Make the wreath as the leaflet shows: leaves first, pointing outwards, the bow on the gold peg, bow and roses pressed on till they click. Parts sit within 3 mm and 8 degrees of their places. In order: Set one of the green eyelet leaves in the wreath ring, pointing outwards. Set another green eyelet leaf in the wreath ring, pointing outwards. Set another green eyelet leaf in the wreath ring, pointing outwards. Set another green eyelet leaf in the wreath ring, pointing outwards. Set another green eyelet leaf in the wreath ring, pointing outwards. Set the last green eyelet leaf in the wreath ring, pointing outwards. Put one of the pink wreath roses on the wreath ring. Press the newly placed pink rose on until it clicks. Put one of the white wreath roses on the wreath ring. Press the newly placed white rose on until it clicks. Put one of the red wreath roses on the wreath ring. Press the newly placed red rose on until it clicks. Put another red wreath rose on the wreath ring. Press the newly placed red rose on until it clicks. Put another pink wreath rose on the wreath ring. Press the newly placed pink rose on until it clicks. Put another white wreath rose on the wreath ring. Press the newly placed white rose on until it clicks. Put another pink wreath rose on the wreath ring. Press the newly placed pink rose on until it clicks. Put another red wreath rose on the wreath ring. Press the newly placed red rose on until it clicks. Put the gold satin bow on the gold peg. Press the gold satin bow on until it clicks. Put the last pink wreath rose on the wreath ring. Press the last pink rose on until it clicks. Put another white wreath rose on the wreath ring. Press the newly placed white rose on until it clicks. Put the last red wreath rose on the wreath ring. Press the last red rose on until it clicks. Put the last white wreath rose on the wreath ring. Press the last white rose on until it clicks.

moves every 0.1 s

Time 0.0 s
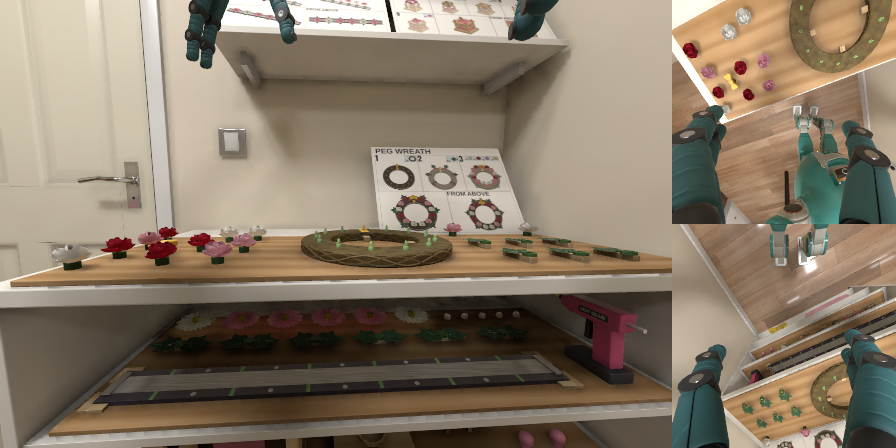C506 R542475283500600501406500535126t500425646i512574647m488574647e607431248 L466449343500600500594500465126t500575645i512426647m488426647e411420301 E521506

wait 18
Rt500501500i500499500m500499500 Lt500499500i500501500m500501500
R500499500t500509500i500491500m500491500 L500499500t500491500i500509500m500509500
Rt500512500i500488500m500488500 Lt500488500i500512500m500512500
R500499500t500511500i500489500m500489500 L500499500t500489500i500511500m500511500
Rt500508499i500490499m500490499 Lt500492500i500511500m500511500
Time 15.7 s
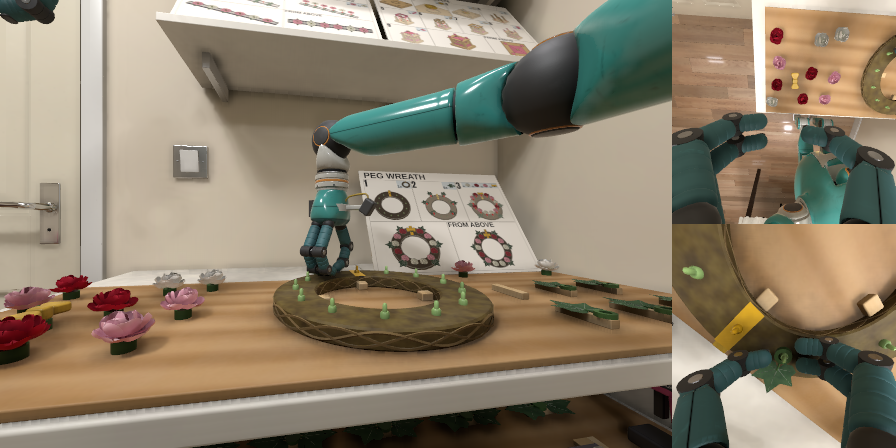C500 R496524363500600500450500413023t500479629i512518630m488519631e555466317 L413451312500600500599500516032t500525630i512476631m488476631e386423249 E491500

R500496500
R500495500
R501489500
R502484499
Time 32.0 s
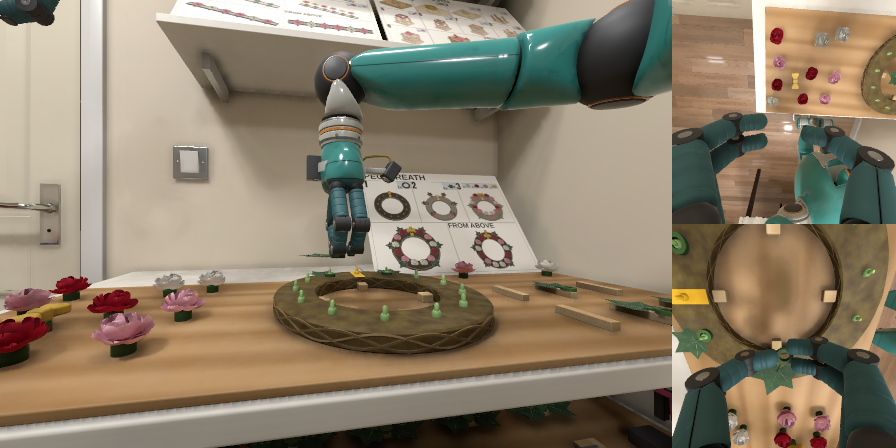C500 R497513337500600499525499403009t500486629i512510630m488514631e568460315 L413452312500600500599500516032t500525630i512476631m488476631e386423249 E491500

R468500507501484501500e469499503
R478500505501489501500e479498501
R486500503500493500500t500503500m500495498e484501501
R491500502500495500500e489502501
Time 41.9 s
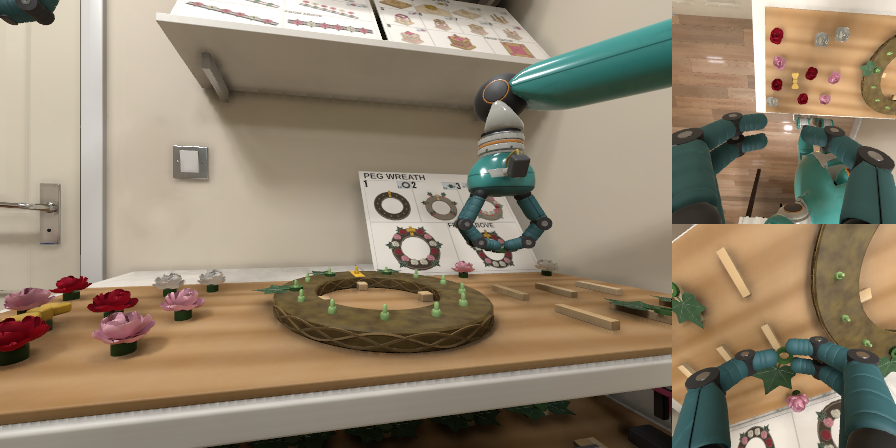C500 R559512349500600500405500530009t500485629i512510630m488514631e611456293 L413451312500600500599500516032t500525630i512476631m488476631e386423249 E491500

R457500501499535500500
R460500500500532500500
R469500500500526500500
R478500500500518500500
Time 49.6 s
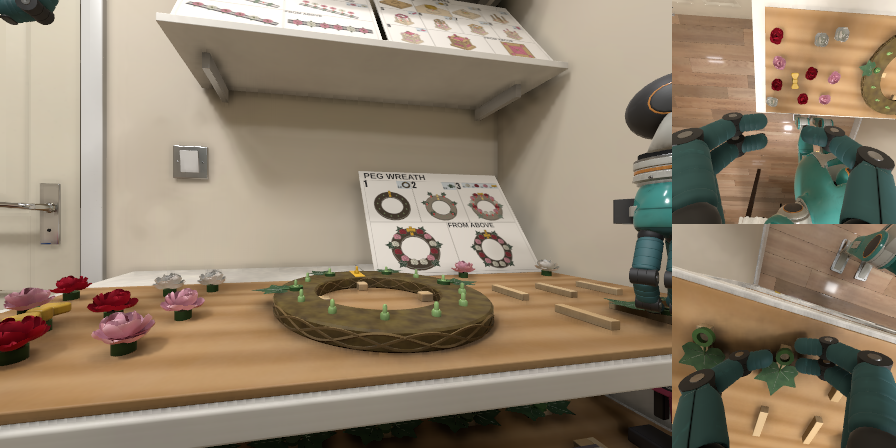C500 R593527322500600499413499451018t500482629i512517630m488518631e631454259 L413451312500600500599500516032t500525630i512476631m488476631e386423249 E491500

R500501500m500495500
Rt500503500i500495500m500495500
Rt500502500i500495500m500495500
Rt500499500i500500499m500499499
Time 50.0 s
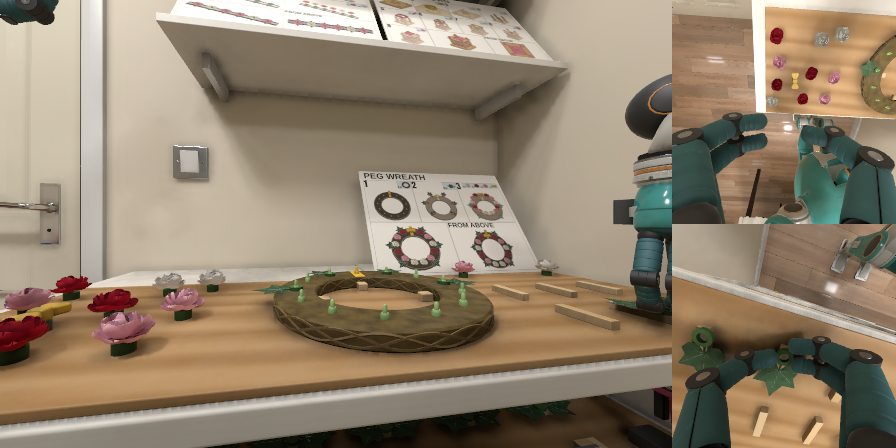C500 R593527323500600499413500451011t500485629i512511630m488514632e631454259 L413451312500600500599500516032t500525630i512476631m488476631e386423249 E491500

Rt500500499i500500499m500498498
Rt500501498
Rt500503499i500498500m500496499
R500498500
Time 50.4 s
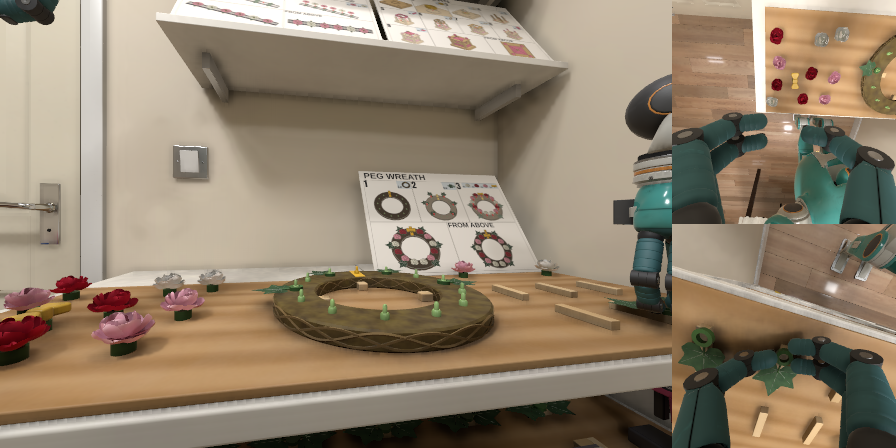C500 R593527322500600499413499451011t500485629i512511630m488514631e631454259 L413451312500600500599500516032t500525630i512476631m488476631e386423249 E491500

R500491500
R499481500500501500500t500503499
R494469500500507499500i500499500m500496498
R487464500500515499500
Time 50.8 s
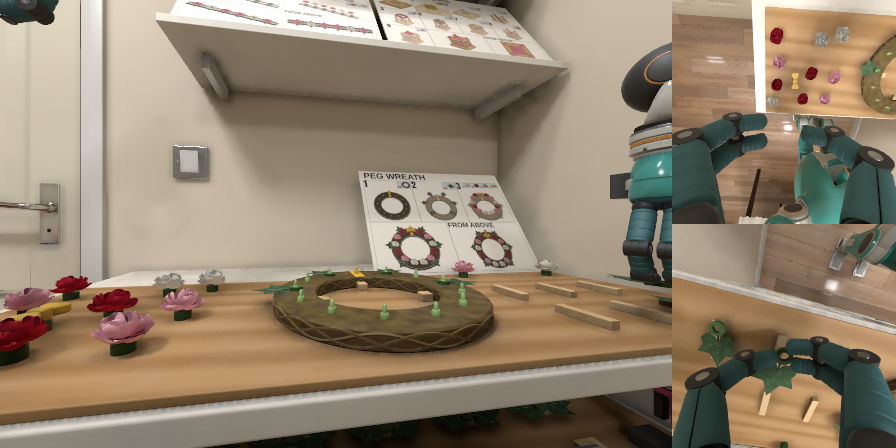C500 R591517323500600500409500458010t500485629i512510630m488514631e631453259 L413451312500600500599500516032t500525630i512476631m488476631e386423249 E491500

R478475500500525500500
R470490500500534500500
R467499501499538500500
R466501501499539500500
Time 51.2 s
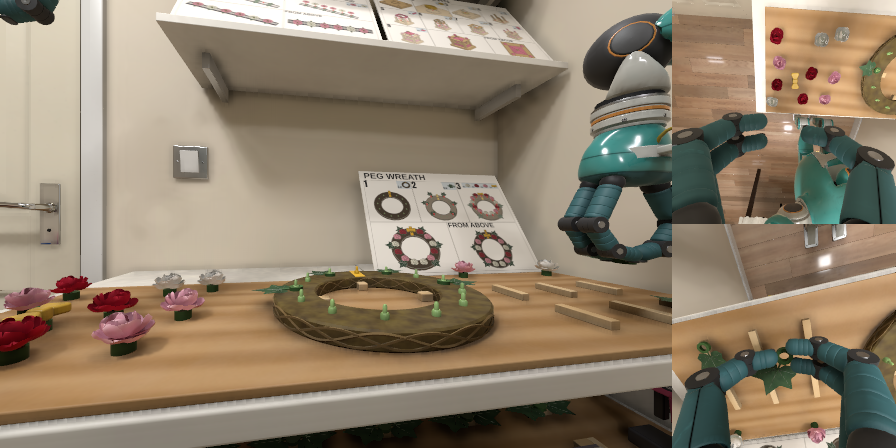C500 R579512323500600500400500507009t500485629i512510629m488514631e628453265 L413451312500600500599500516032t500525630i512476631m488476631e386423249 E491500

R466500501500539500500e489499523
R466500501500539500500e488498523
R466499501500539500500
R466501500499540500500
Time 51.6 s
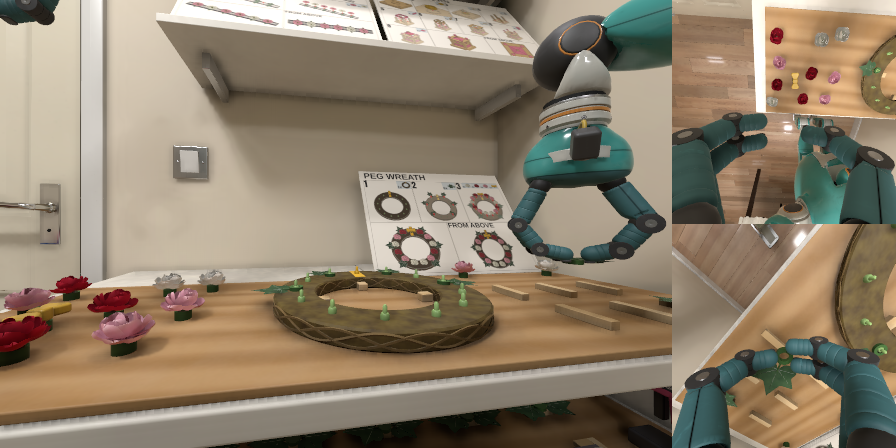C500 R563512323500600500421500561009t500485629i512510629m488514631e623454276 L413451312500600500599500516032t500525630i512476631m488476631e386423249 E491500

R467500501500540500500
R467500501500539500500
R466500500500539500500
R466500500500539500500
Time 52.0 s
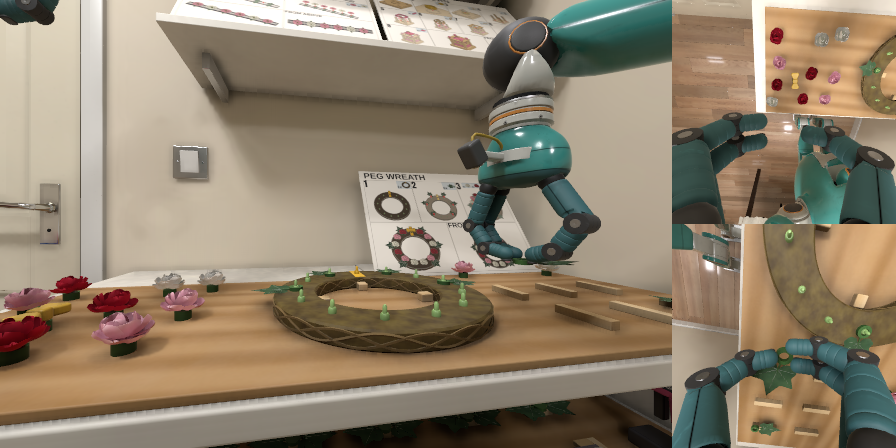C500 R548513323500600500469500595009t500485629i512510629m488514631e616454287 L413451312500600500599500516032t500525630i512476631m488476631e386423249 E491500

R468500501500537501500e480497520
R472500501500534501500e481496517
R479500500500526500500e484496513
R485500500500518500500e487498510
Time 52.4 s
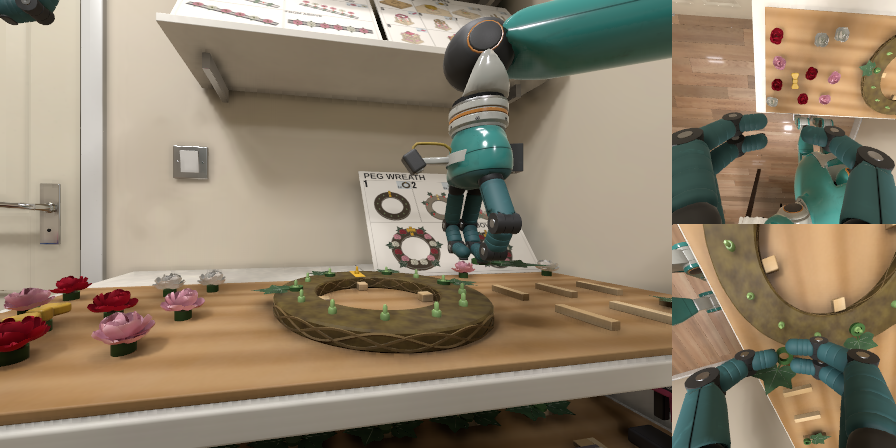C500 R537512324500600500513500599009t500485629i512510629m488514631e607453295 L413451312500600500599500516032t500525630i512476631m488476631e386423249 E491500

R490500500500512500500
R494500500500508500500
R497500500500505500500
R498500501
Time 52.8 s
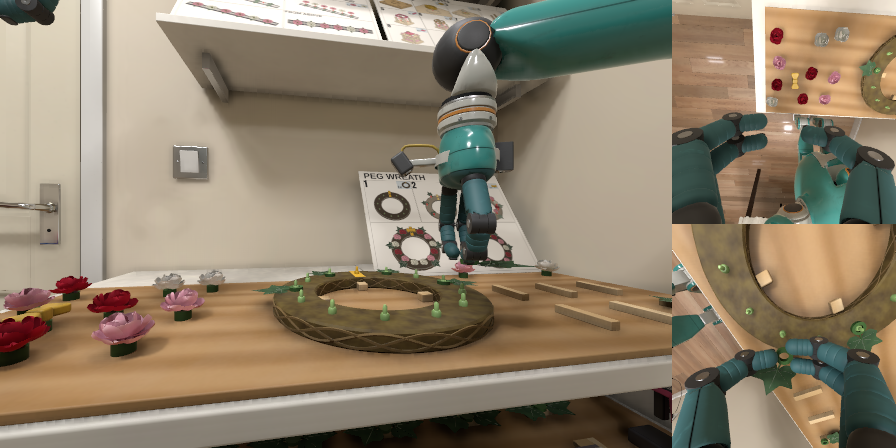C500 R535513324500600500523500597009t500485629i512510629m488514631e605453297 L413451312500600500599500516032t500525630i512476631m488476631e386423249 E491500

R499500500500501500500
Rm500495498
R500500500
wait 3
R499503500
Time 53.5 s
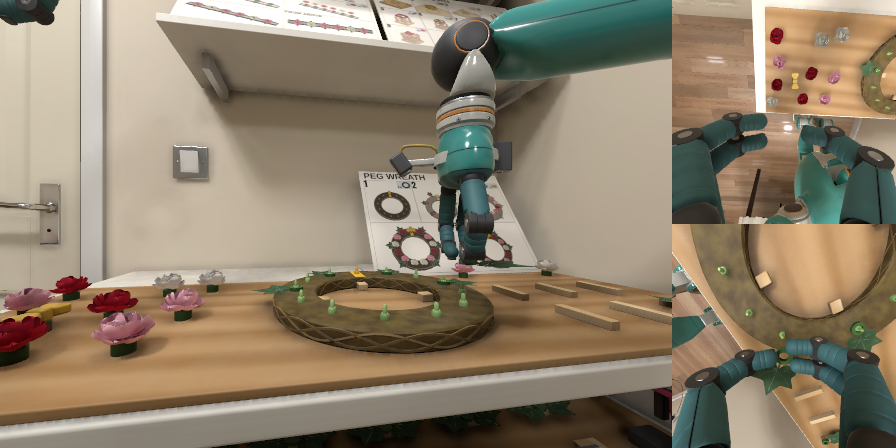C500 R535513324500600500524500597009t500485629i512510629m488514631e605453297 L413451312500600500599500516032t500525630i512476631m488476631e386423249 E491500

R497507500
R496512500
R497515500500501500500
R498515500
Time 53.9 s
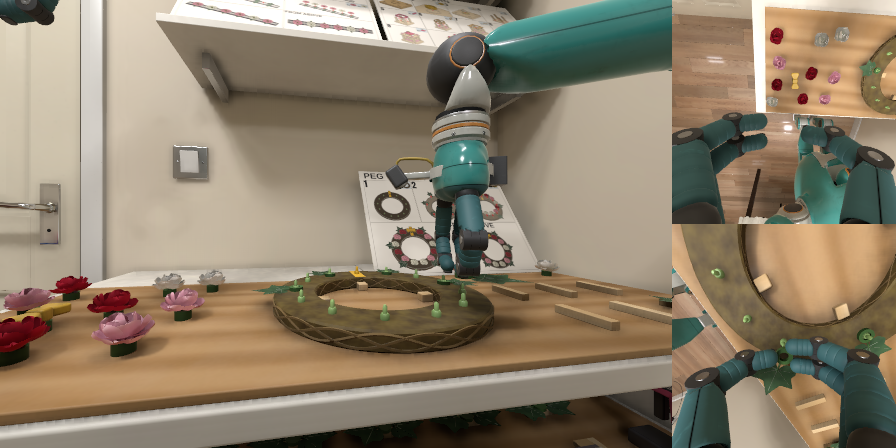C500 R533517324500600500525500597009t500485629i512510629m488514631e604455298 L413451312500600500599500516032t500525630i512476631m488476631e386423249 E491500

R499512499
R500510500
R500508500
R500507500
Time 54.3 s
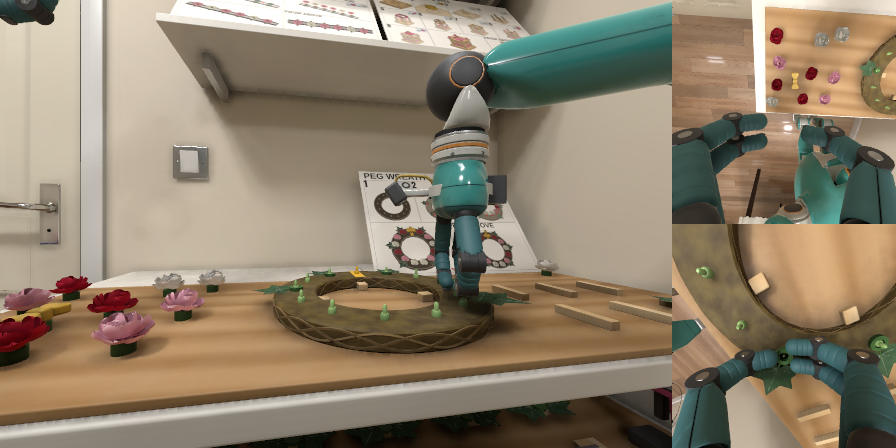C500 R533522324500600500525500597009t500485629i512510629m488514631e604457299 L413451312500600500599500516032t500525630i512476631m488476631e386423249 E491500

R500506500
R500505500
R500503500
hold
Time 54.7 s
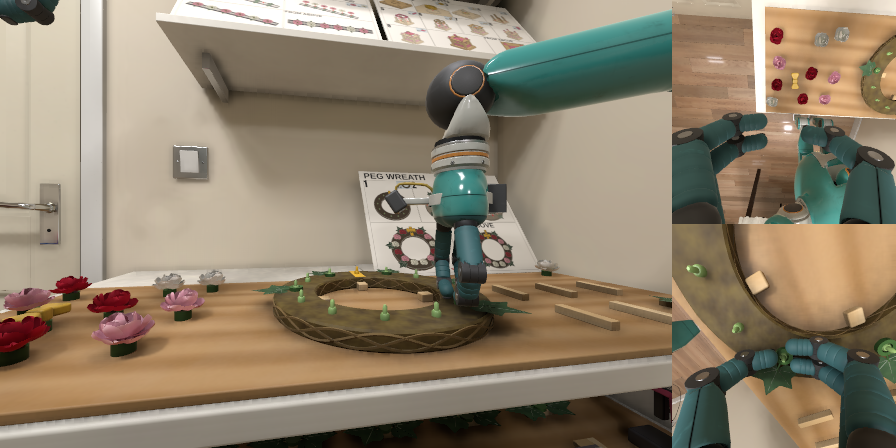C500 R533524324500600500525500597009t500485629i512510629m488514631e604458299 L413451312500600500599500516032t500525630i512476631m488476631e386423249 E491500

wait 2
Rt500502500m500497499
Rt500501500m500499500
Rt500498500i500502500m500502500
Rt500497500i500503500m500503500
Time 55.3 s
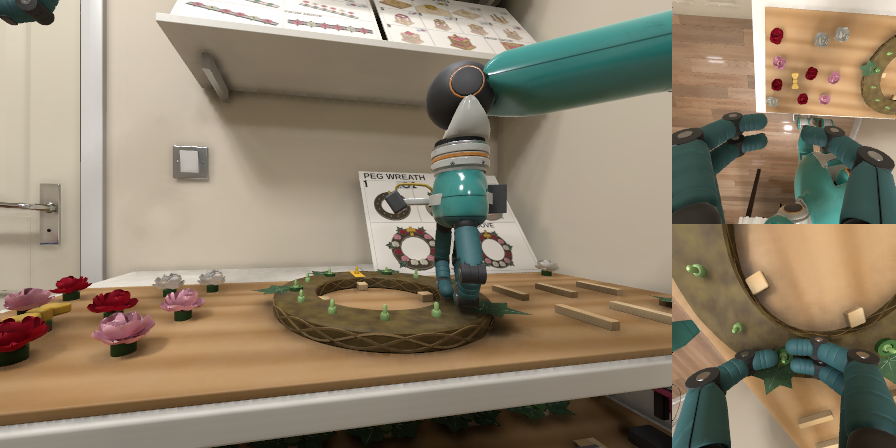C500 R533524324500600500525500597010t500485630i512510630m488514632e604458299 L413451312500600500599500516032t500525630i512476631m488476631e386423249 E491500

Rt500495500i500506500m500505500
Rt500496500i500507501m500505500
Ri500506501m500503499
Ri500504501
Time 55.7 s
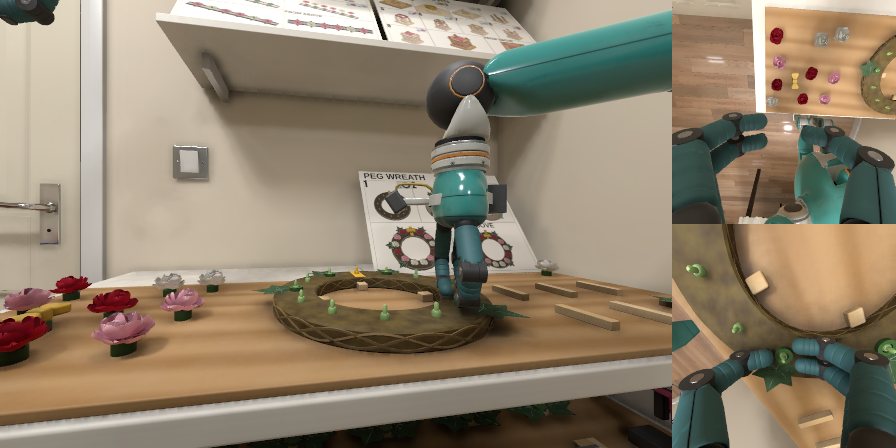C500 R533524324500600500525500597019t500481630i512516630m488518632e604458299 L413451312500600500599500516032t500525630i512476631m488476631e386423249 E491500

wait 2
Ri500501500
hold
R500499500
R500498500
R500496500
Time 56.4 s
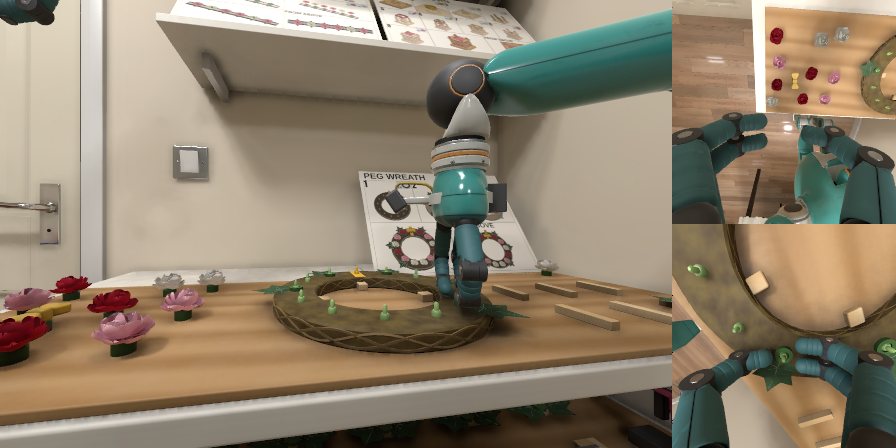C500 R533524324500600500525500597022t500480630i512519631m488519631e604457299 L413451312500600500599500516032t500525630i512476631m488476631e386423249 E491500

R500494500
R501490500
R502484500500501500500
R511483500500506500500
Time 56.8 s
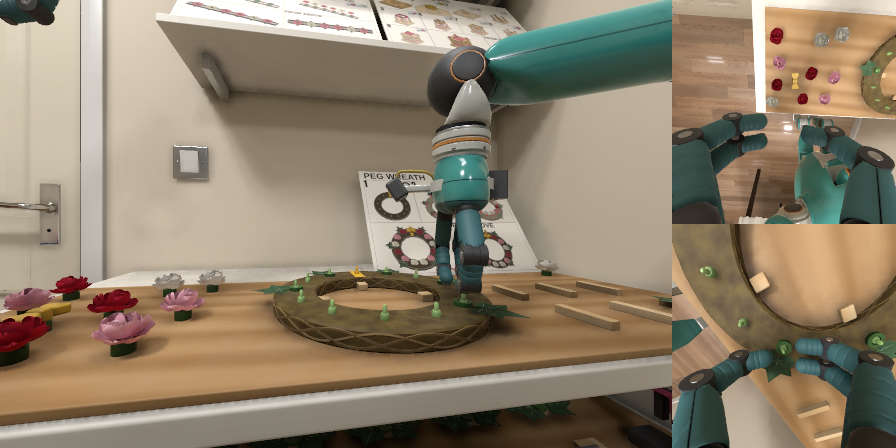C500 R533519324500600500526500597022t500480630i512519631m488519631e604456298 L413451312500600500599500516032t500525630i512476631m488476631e386423249 E491500

R525486501500513500500
R538491501500519500500
R547496501500523500500
R551499501500525500500
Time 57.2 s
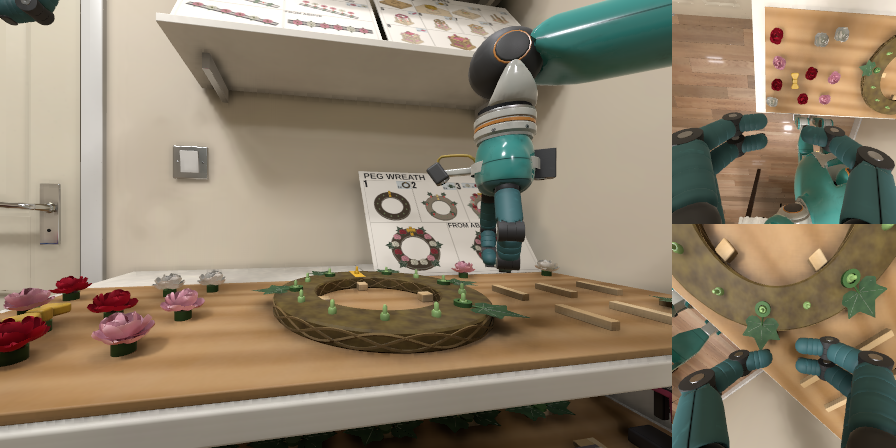C500 R549515324500600500550500586022t500480630i512519631m488519631e615454288 L413451312500600500599500516032t500525630i512476631m488476631e386423249 E491500

R551500501500526500500
R551500501500527500500
R552500502499527499500
R552500502499526499500
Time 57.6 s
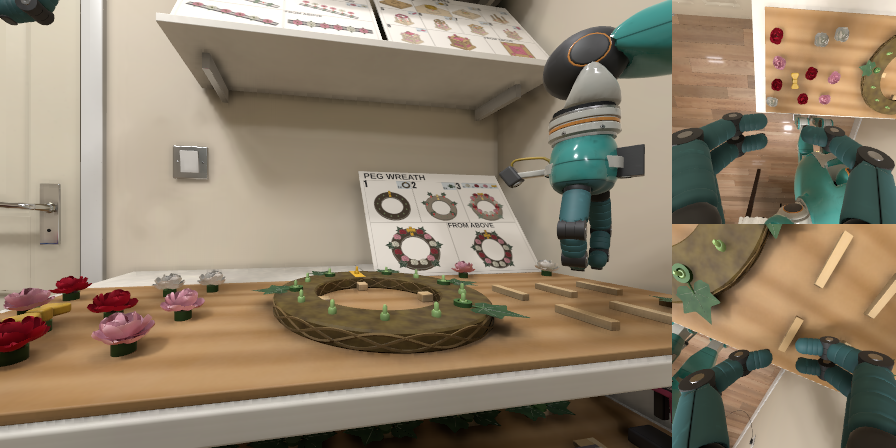C500 R572515325499600500580500559022t500480630i512519631m488519631e625454272 L413451312500600500599500516032t500525630i512476631m488476631e386423249 E491500

R551501501500526500500
R551500501500526500500
R552500502500526499500
R551500502500525499500
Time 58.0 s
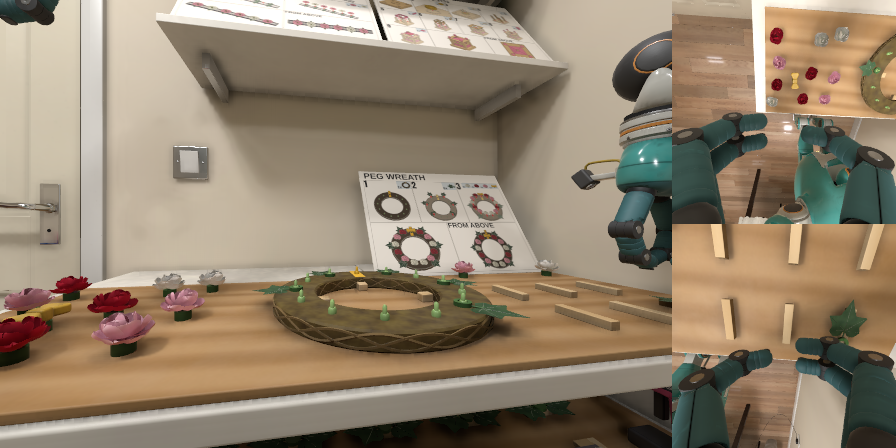C500 R594515325499600500597500524022t500480630i512519631m488519631e630453259 L413451312500600500599500516032t500525630i512476631m488476631e386423249 E491500

R548500502500524500500
R539500501500520500500e504502487
R527500501500514499500
R515500501500508499500
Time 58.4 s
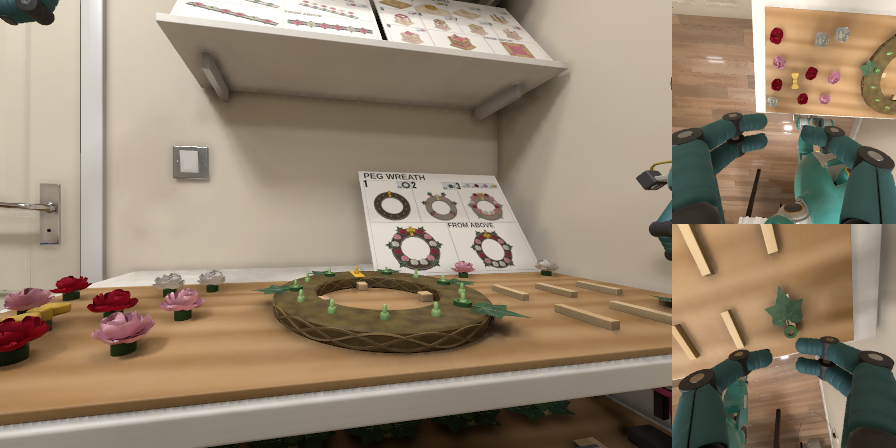C500 R612515326499600500600501494022t500480630i512519631m488519631e632453253 L413451312500600500599500516032t500525630i512476631m488476631e386423249 E491500

R506500500
hold
hold
hold
hold
